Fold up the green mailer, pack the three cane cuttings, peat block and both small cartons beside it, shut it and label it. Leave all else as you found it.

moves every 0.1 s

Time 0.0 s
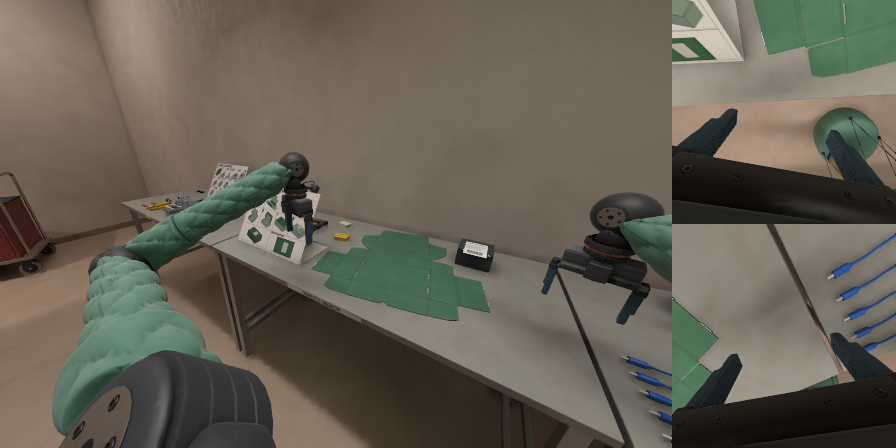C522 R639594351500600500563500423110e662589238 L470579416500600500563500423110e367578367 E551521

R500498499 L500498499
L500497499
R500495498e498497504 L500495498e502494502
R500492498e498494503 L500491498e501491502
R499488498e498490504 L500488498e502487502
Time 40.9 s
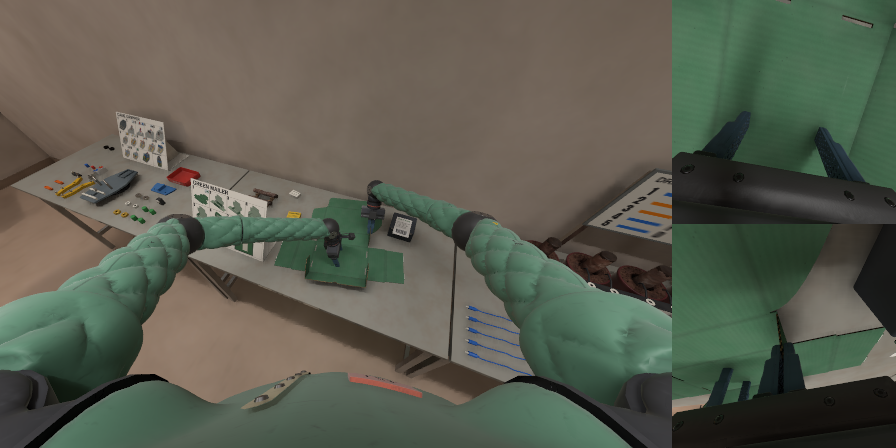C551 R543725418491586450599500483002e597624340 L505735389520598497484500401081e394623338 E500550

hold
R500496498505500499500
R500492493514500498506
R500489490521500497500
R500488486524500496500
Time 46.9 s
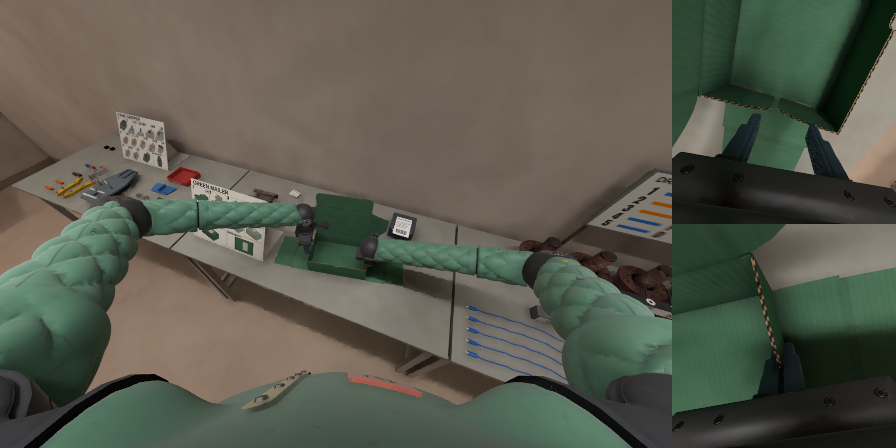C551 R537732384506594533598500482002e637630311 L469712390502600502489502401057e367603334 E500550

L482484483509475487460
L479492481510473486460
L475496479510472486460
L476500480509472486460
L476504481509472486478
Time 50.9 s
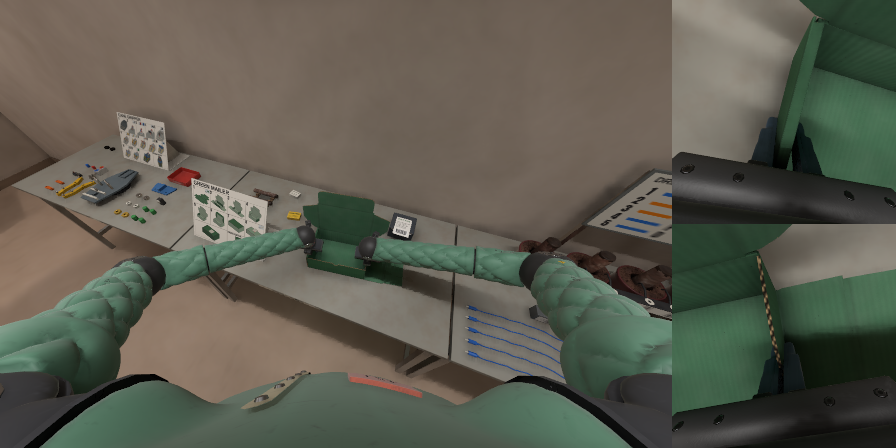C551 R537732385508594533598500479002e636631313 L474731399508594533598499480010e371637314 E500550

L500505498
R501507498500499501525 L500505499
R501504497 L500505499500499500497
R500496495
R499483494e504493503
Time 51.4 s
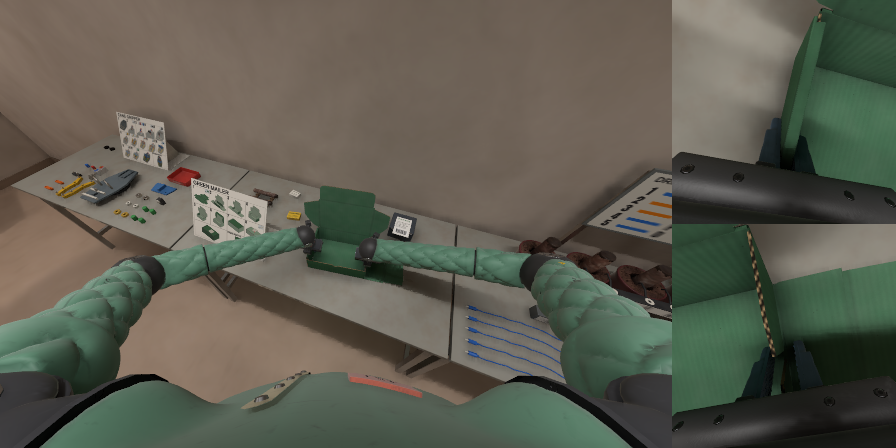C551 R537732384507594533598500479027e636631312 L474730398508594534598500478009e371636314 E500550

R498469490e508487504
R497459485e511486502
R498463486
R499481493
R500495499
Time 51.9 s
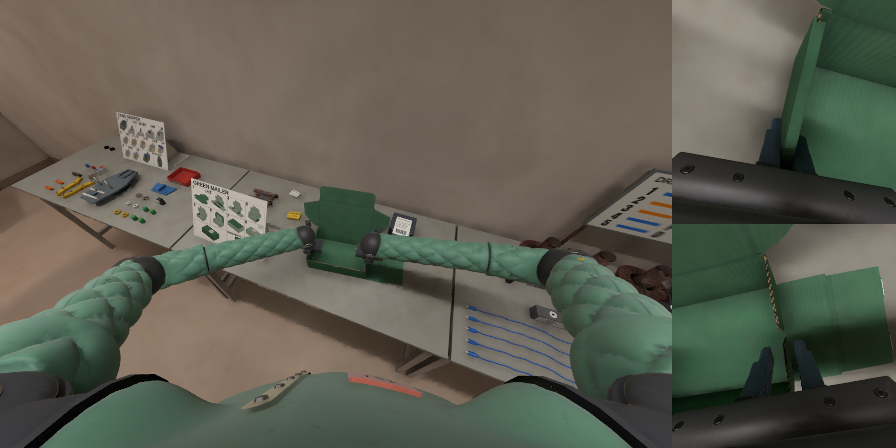C551 R536717379506594534598501480027e642625311 L474731398508594534598500478009e371636314 E500550

hold
hold
hold
hold
R501500498
hold
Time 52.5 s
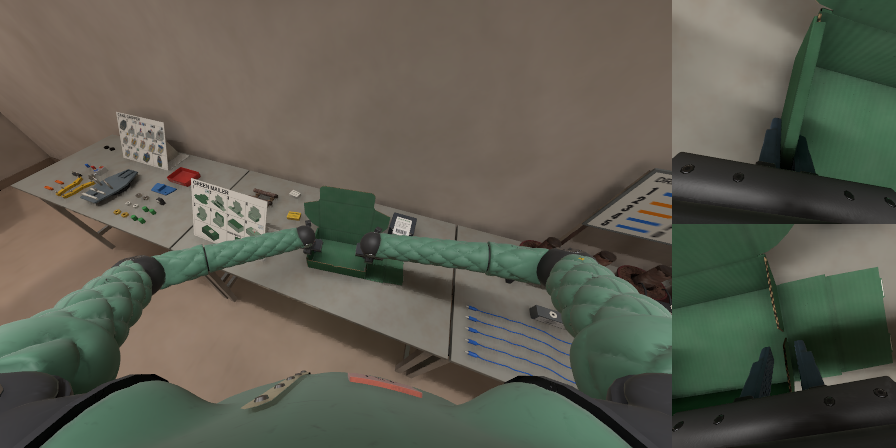C551 R537717379507594533598500480027e642625311 L474731398508594534598500478009e371636313 E500550

hold
hold
R508485484503500499500 L499508498
R517473468507500498472 L499511498
R523479459511500498500e528492475 L500515498
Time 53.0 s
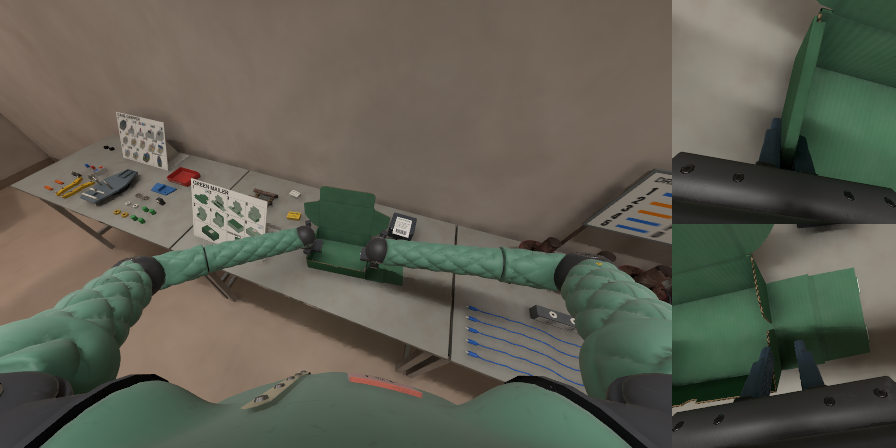C551 R541711372508592538598500480027e648624306 L474731398508594534598500478009e371636313 E500550

R524493457513500497500e525498471 L500519498
R525507458514500497500e521504468 L499523498
R524516461514500497500 L499524498500498501503
R525520460514500497500 L498522498499498500497
R522517463513500497500 L498523498
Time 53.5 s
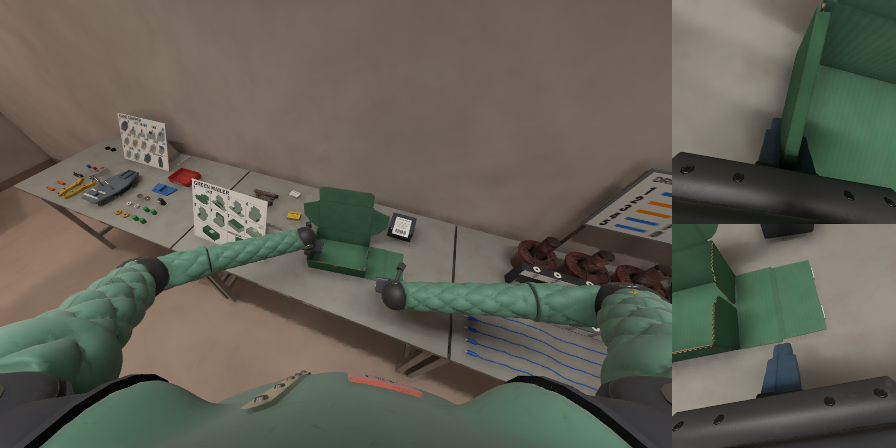C550 R554715351512579560598500480000e660625290 L474733400507594534598500479010e372638315 E500550

R513510477508500498500e507504483 L498523499500499500500
R504503492 L498523499500499500514
R499500500 L498523499501499500503
L498522499e508507499
hold
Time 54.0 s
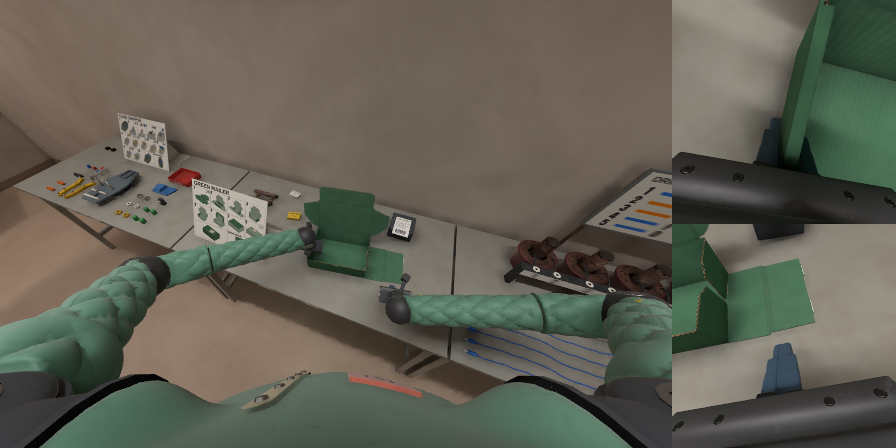C550 R557718346514574566598500480000e661627285 L474734400507595532598500479013e373638316 E500550

L498519500
hold
L498518501
L498518501504499500500
hold
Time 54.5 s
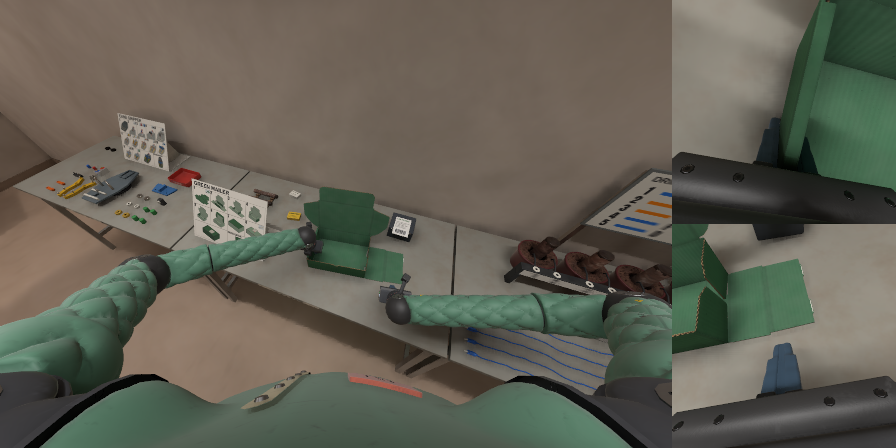C550 R557718345514574566598500480000e661626285 L474735399507595530598500479013e373637317 E500550

hold
hold
R499499500
R499499501
hold
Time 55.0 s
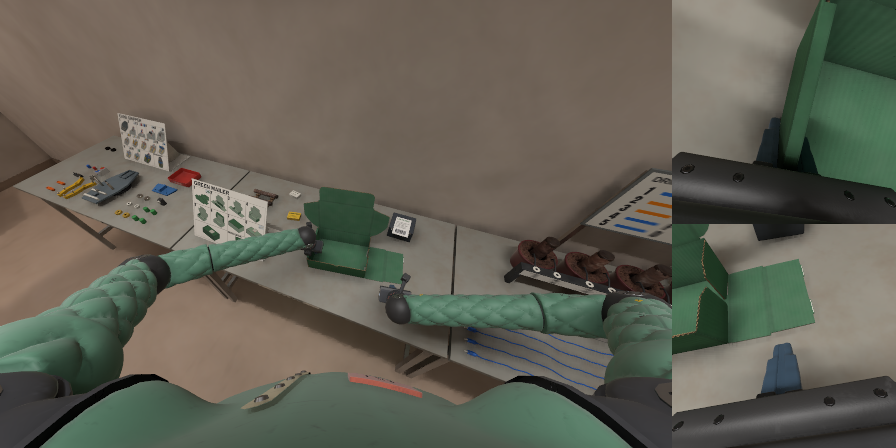C550 R557718346514574566598500480000e661626285 L474735399507595530598500479013e373637317 E500550

hold
hold
hold
hold
hold
hold
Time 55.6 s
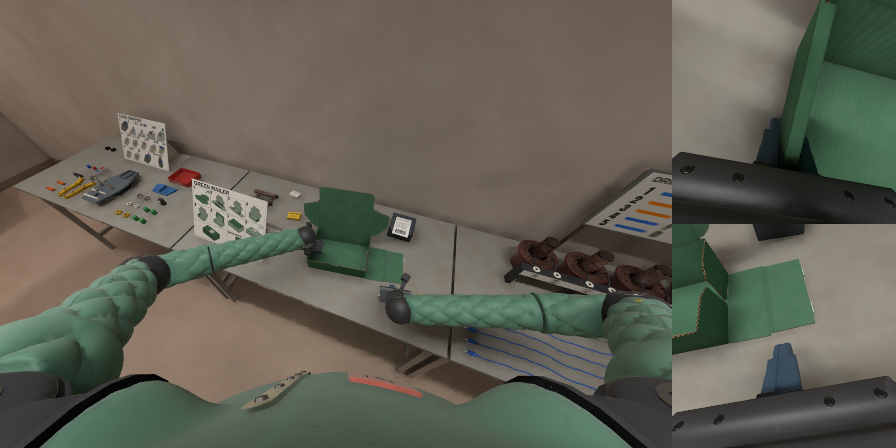C550 R557718346514574565598500480000e661626285 L474735399507595530598500479013e373637317 E500550

R499514502503500499500 L498510500504500500488
R500529505505500499500 L497503499504501500500
R501533508e488514502 L497502499
R502527512502500500500e489509507 L497502499504500499500
R501515507 L497502499504500495500
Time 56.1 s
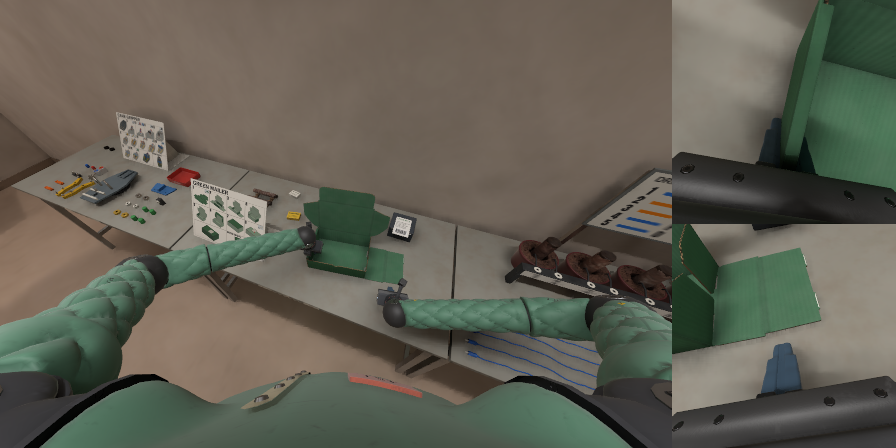C551 R558730347514571569598500480000e657632284 L473734397507595530598500478009e371637314 E500550

L497502500503500492500
L497503500502500491500
R499499502 L498503500501501491500
R502501517500501500500 L498503499501501494500
R505502532500502500500
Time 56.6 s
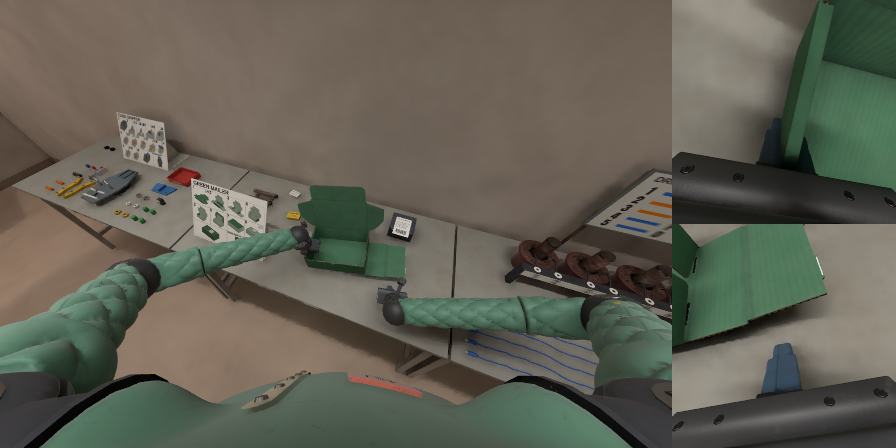C551 R559733352515571569598500479000e656632285 L473733398519594529597487478009e368636312 E500550

R505501535e493496517
R505496530 L498503499503500500500
R502485518 L498505499504500503500
R497474508499500500500 L499506499505501506500
R489465507493500501500e502485516 L501508499506502508500e513504506
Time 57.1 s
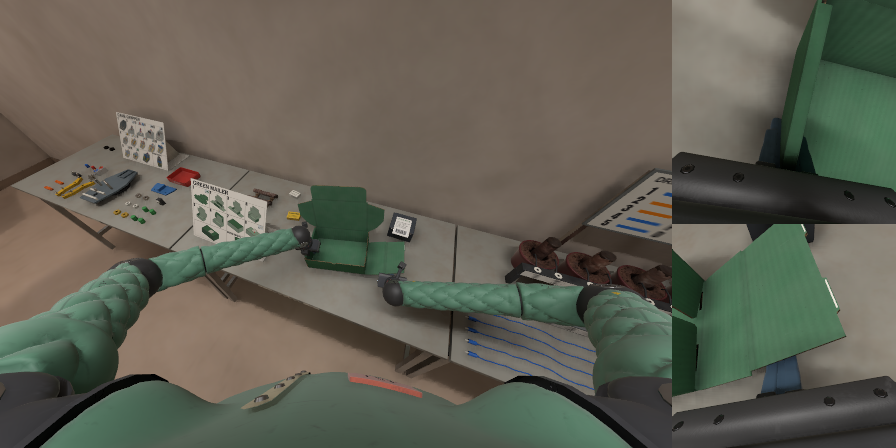C551 R561730364515571569598500478000e656629289 L473734397516595528597490480009e369637312 E500550

R481462510487500504540e499481524 L500510499506502509500
R476462514485500509540e500480523
R473464517485499515540e502480519 L500510499505502502514
R471472520486498521535e503481515 L499512499504502500504
R470479523487497525500 L499513499
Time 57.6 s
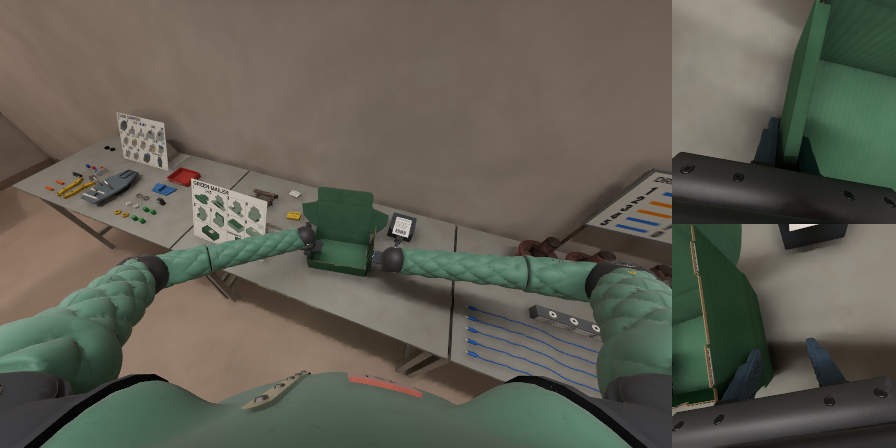C551 R549711372501586551597512478054e658618299 L473734398506595530598500479015e372637315 E500550

R473490524492496526500
R477500523498497524500
R482509524502499520500
R485517521503500515500
R487519515
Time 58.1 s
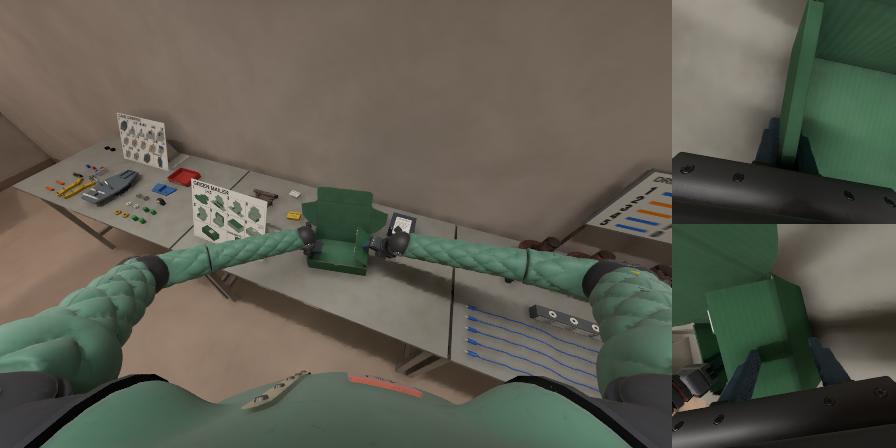C551 R537712386461581543584551481060e657620299 L473734399507595530598500478014e372637316 E500550

R487519508500501498500e481512514
R489521503497501488500
R493523501496500480492
R497525499495500477500
R501526498495500476481
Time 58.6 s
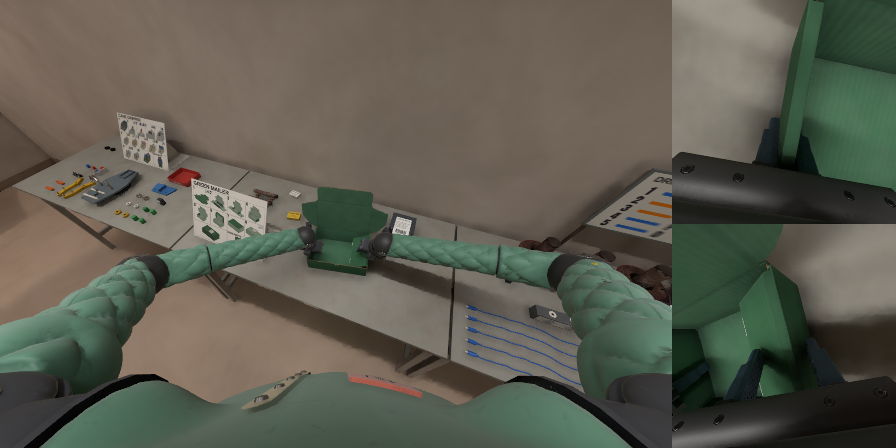C551 R533723389480590539593530479052e645625309 L473734398507595530598500478014e372637316 E500550

R505521497495500478500e470505525
R505519497496500481490e472504523
R509513497497500486490 L499513499
R507509497498500493481
R509505497
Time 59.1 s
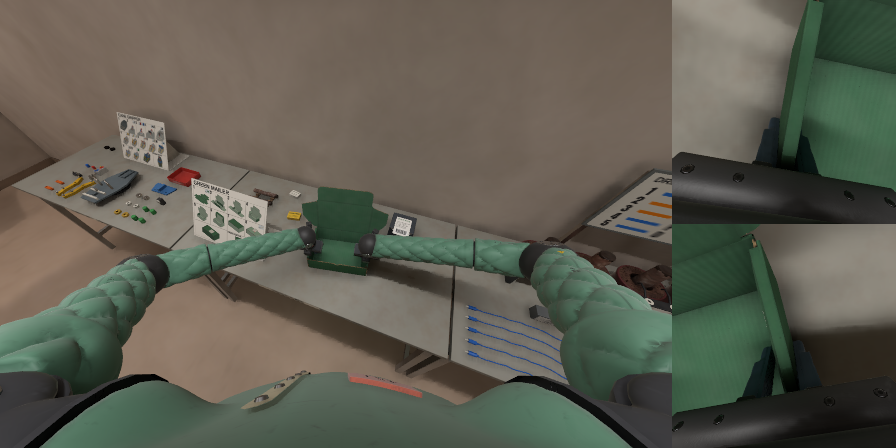C551 R536731388505594534598502479024e636626318 L474734398507595530598500478013e373637315 E500550

L499512499504500499515
R503506499 L499507499
R503505499 L499501498
L498489495
L498475491
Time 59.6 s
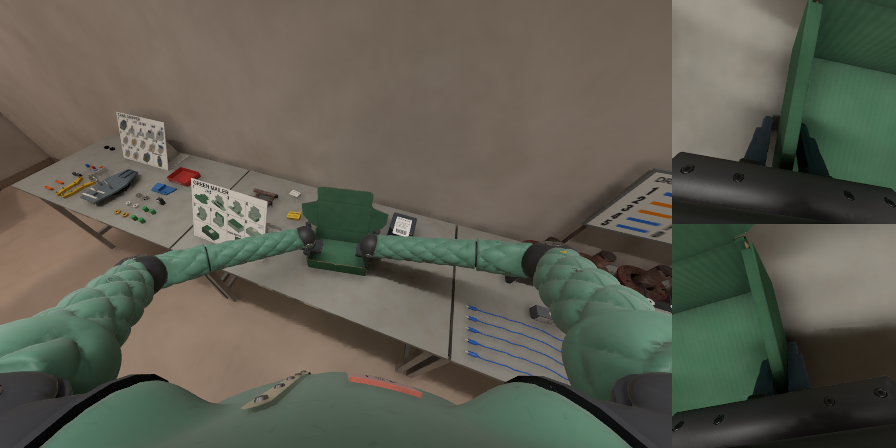C551 R537730387506594534598501479009e636626316 L473732397507595531598500478028e371636314 E500550

L498460487e484486498
R502504498 L497457485e483483500
L498471490
L499489496
hold
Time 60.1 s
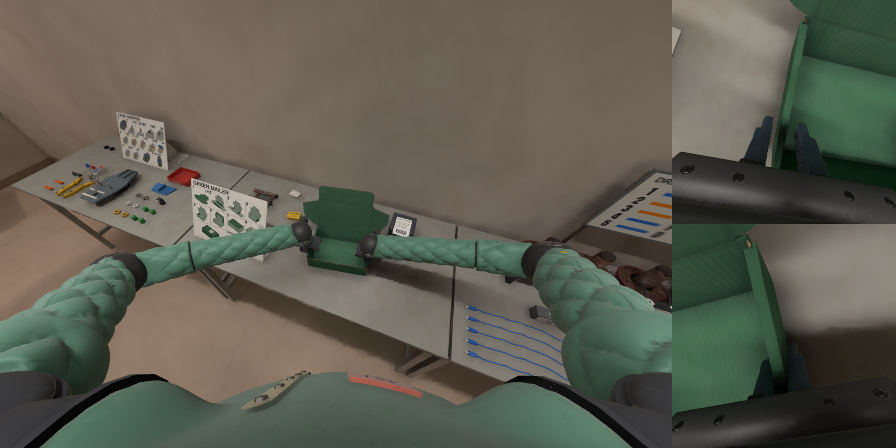C551 R538731387507594533598500479009e636626317 L472717392508594534598500478028e363630312 E500550

hold
hold
hold
L501500499
L502500499
hold
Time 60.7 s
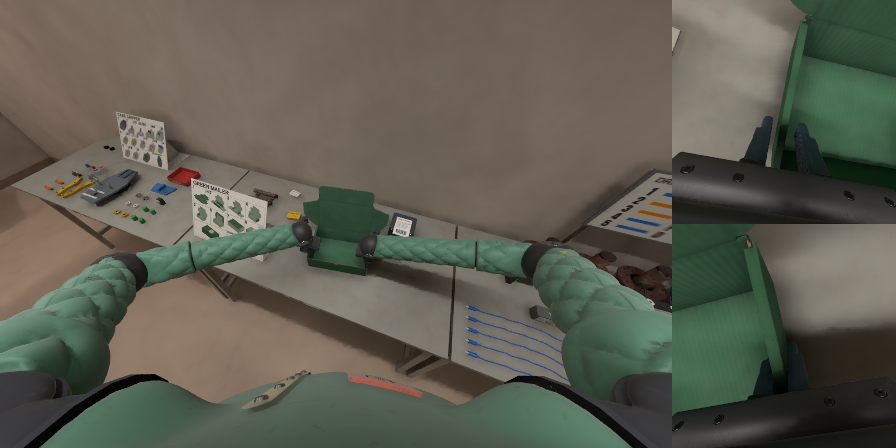C551 R538731387507594533598500479009e636626316 L473717392508594534598500478028e364631312 E500550

L501499499
hold
hold
R502507498 L492489501502514501500
R502511498 L485479503503528502500
R501514498 L480475505504532502500
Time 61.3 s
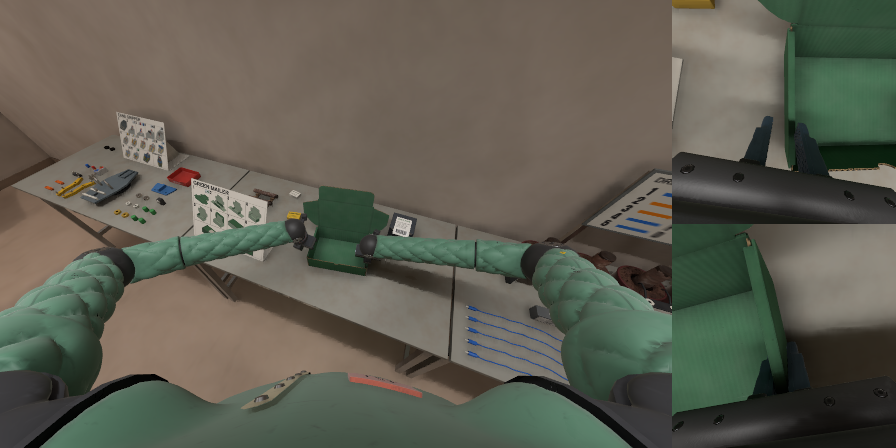C551 R538731387507594533598501479009e636626316 L469713393513593534591502459028e358625313 E500550

R502517498 L480475505504534501500e475464505
R502516498 L481476504503533501500e478463506
R503517498 L482476504503532501540e482465505
R503519498 L482476504503533502540e484466505
R503520499 L482475504504534502540
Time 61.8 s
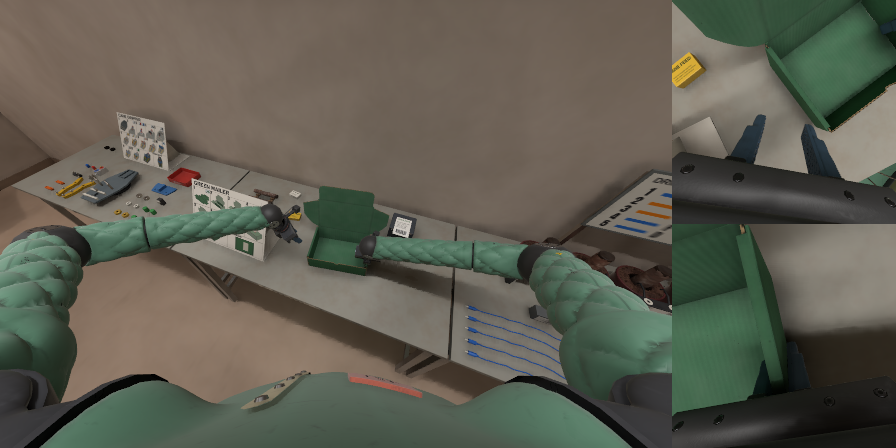C551 R538734388507594532598500479009e635628317 L459701396530592526549509413045e346605315 E500550

R503520499 L482476503503533501540
R503520499502501499503 L481476503503533501540
L481477503503532502540
L482477503503531502525
L490485501502519501500
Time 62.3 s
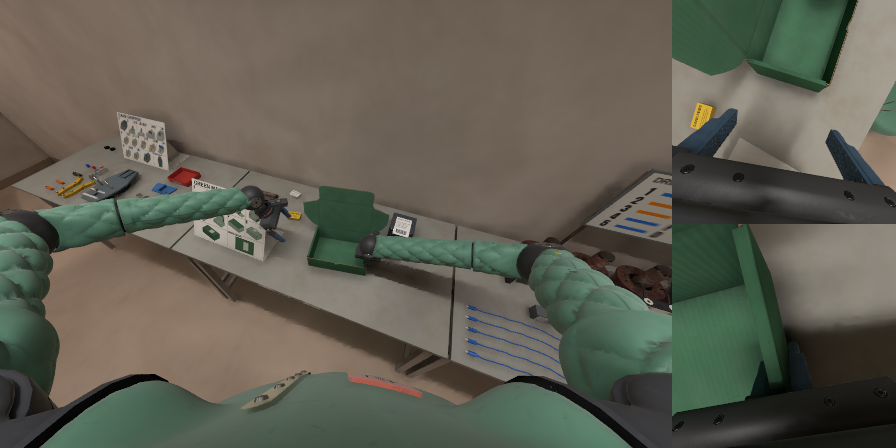C551 R538735387506595529598500479012e635628318 L448688398539591510487516402110e339592314 E500550

R504517501 L498494500501507500500
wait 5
L501498500
hold
hold
hold
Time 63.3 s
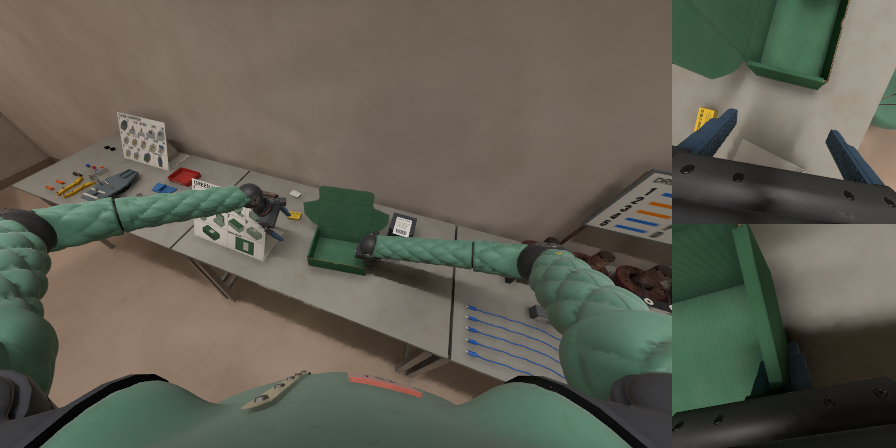C550 R538735387506595529598501479012e635628318 L448687398540591509484516403110e339591314 E500550

R505508501505500498515 L497491488499486500500
R505499500505499498500 L491483476499473500500e481491479
R504487498 L488479470499468500500e478490474
R502474493 L488478469499467499500e481493475
R499460487e511485502 L488478469499468499500
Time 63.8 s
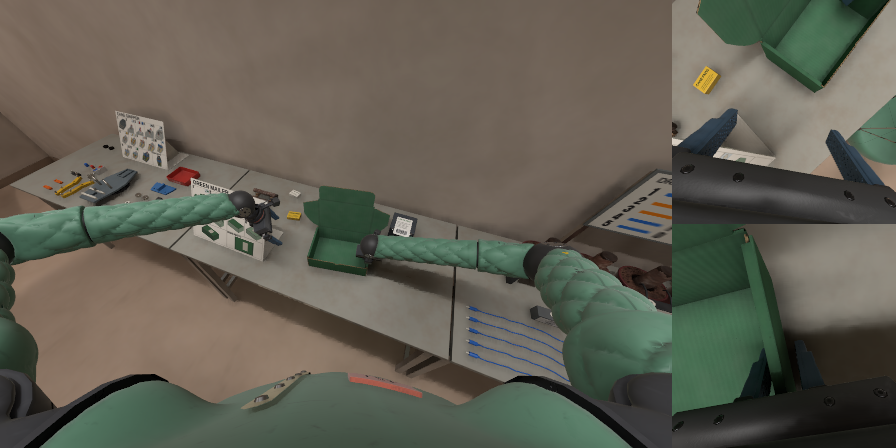C551 R539731385507595532598500480027e638625315 L444680387534591522522515404110e329587300 E500550

R498453484e512482503 L488479468498468499500
R499457489e509484503 L488481469498468499500
R503464495500499500500e508486503 L488482471498468500500
R519469489500494499500e521479495 L488483471498468500500
R535473479500488497540 L487482471498468499500
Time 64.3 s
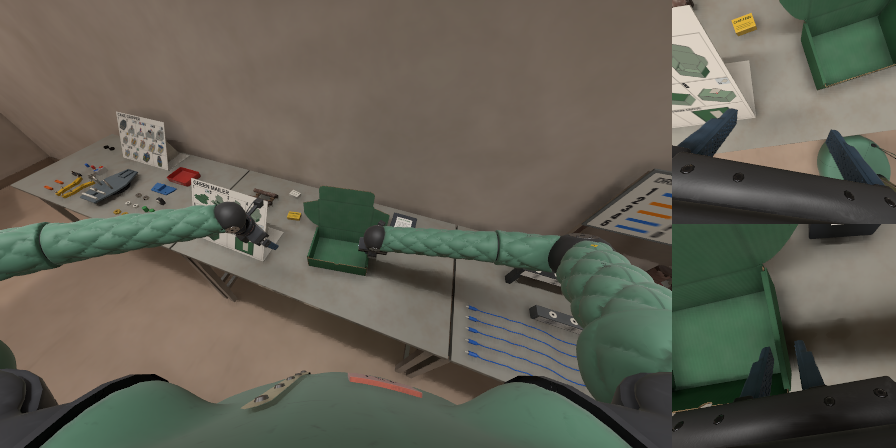C551 R541708379506594534599499484027e648615314 L435669370515592536578512439110e322585289 E500550

R542474475501486497540 L488481469499468499500
R544474472501486497540 L488481470499470500500
R542474472501486497540e537468472 L493489481499482500500
R542474473500486497540e535465471
R543474473500485497523e535464466
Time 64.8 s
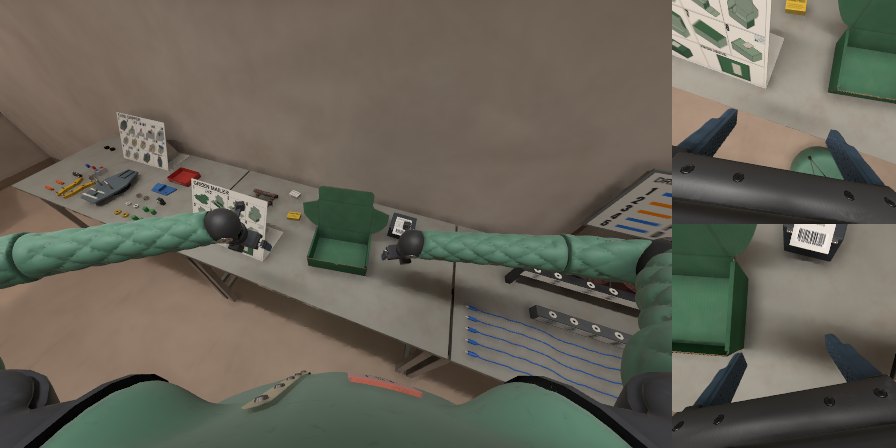C551 R564693365502593537599493511107e670597298 L429662359501592538596510475110e318585284 E500550

R538477476501487497500
R523486485500492498500
R508494495
hold
R499500500
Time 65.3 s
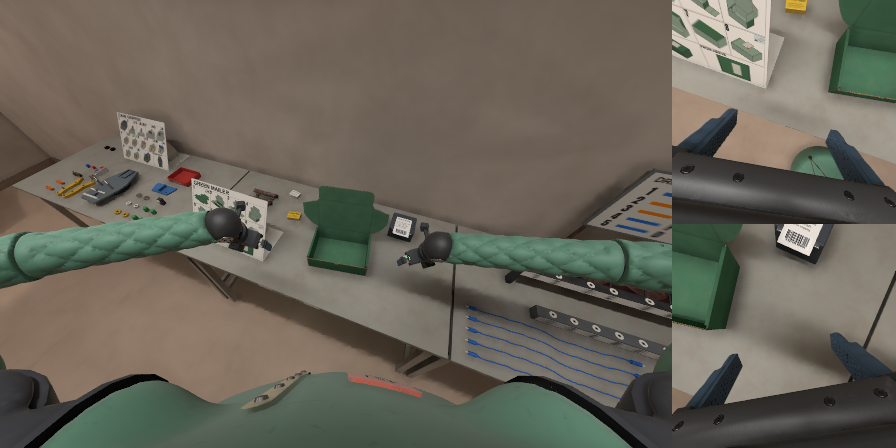C551 R574687359500593537597491524110e679588287 L430662360501592538596510475110e318585284 E500550

hold
L500499498
R500499497 L500499497
R501499497 L500499496
hold
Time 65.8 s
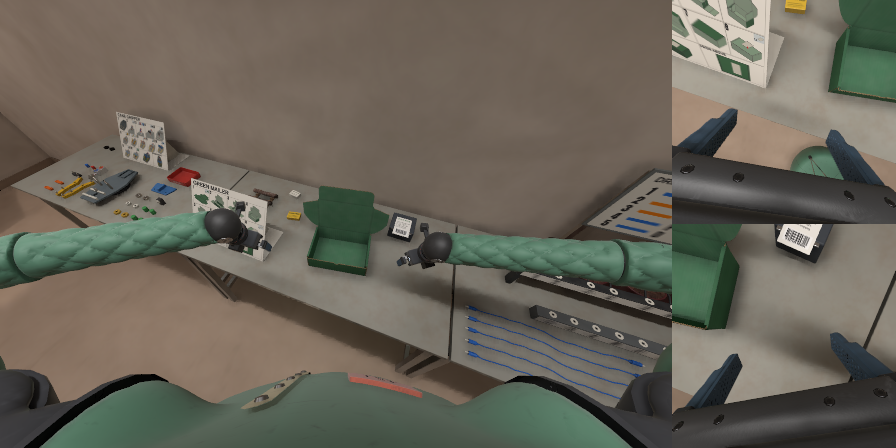C551 R574687358500593537597491524110e679588286 L430662359501592538596510475110e318585283 E500550

hold
hold
hold
B500504497
B501511492
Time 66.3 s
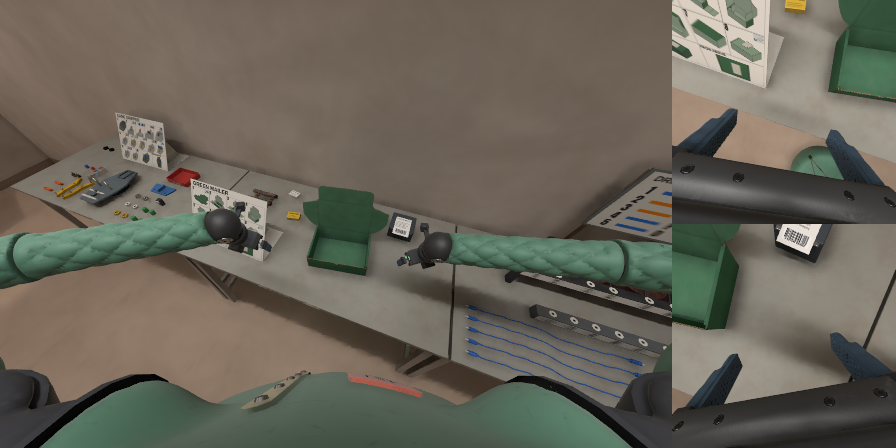C551 R574687358500593537597491524110e679588287 L429662359500593538596510475110e318585283 E500550

B502518486
L496500499 B503525480
B504531476
B505538470
B506543466
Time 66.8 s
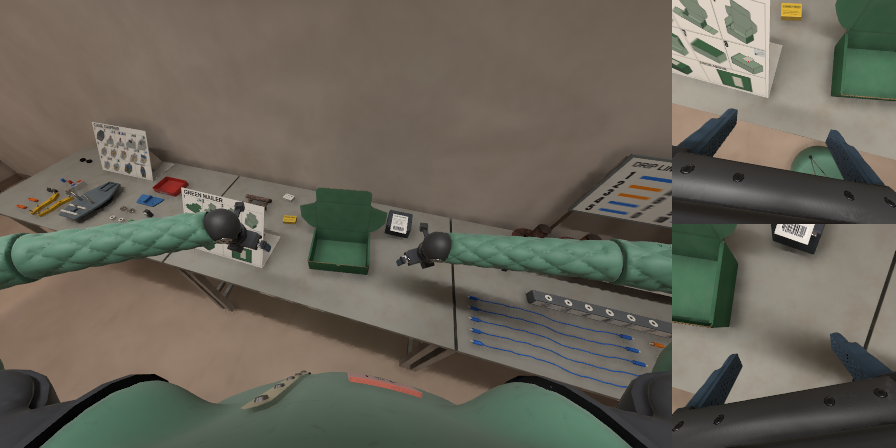C551 R573687358500593537597491524110e680588290 L429662359500592538596510475110e319585280 E500550

B506549462
B507551461
B508554458
B507556456
B508558455
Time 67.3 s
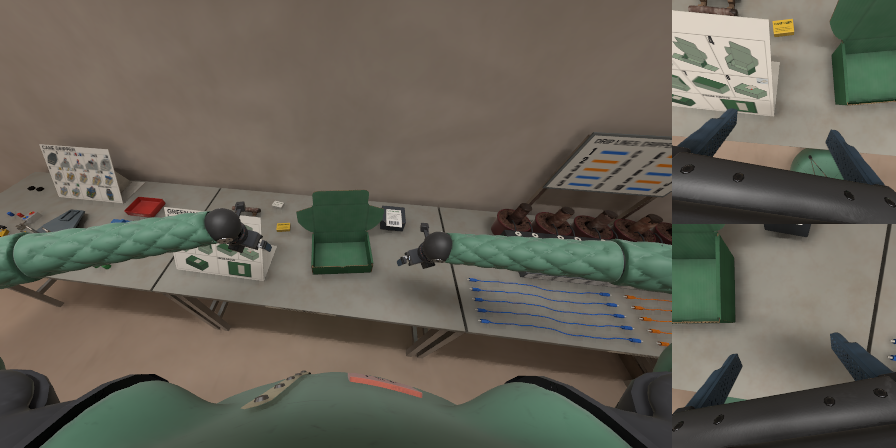C551 R574687358500593537597491523110e681588290 L429662359501593538596510475110e320585280 E500550

B508557456
B508556457
B507553459
B507550461
B506547463
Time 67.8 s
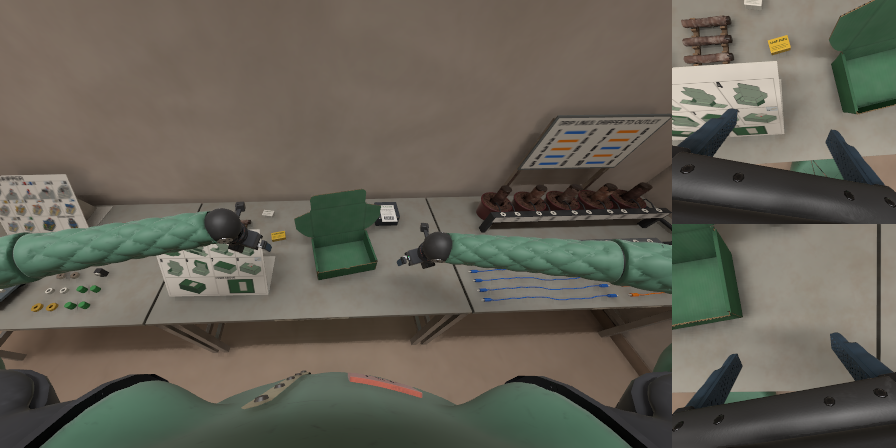C551 R575687358500593537597490523110e682588289 L430662359501593538596510475110e321585281 E500550

B505541468
B505535472
B504530476
B502523482
B502516488
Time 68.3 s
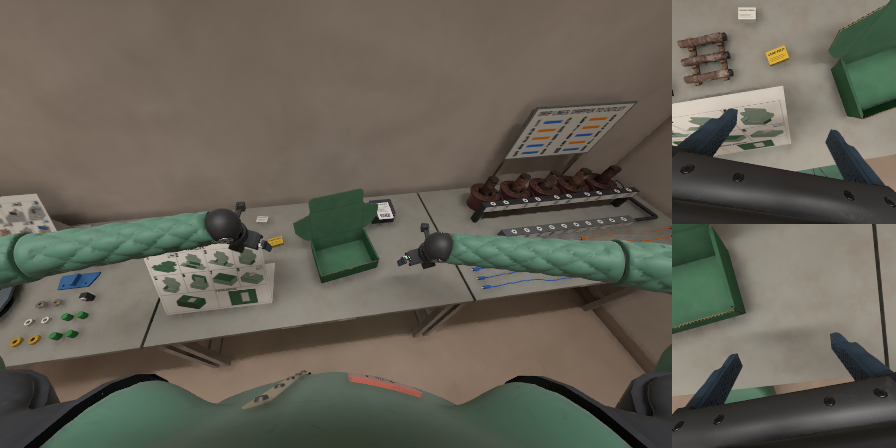C551 R575687358500593537597490523110e681588286 L430662359501593538596510475110e320585283 E500550

B501508494
hold
hold
hold
hold
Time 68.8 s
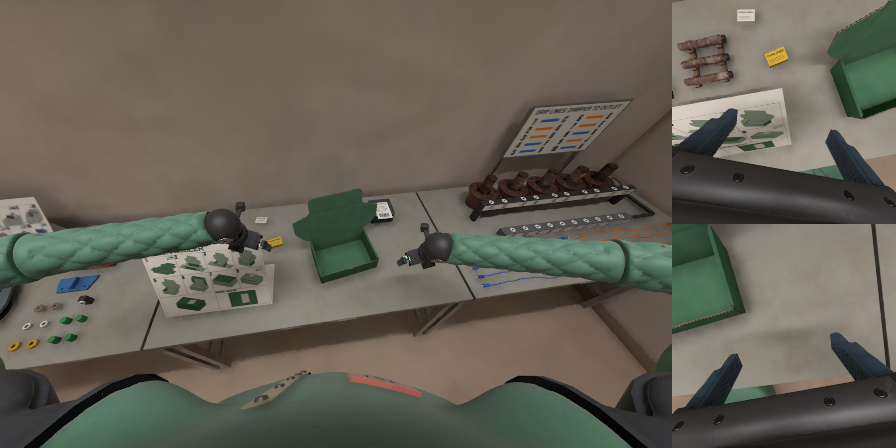C551 R574687358500593537597491523110e679588287 L429662359500592538596510475110e318585283 E500550

hold
L499499499
Le502496507
Le502489511
Le502486512
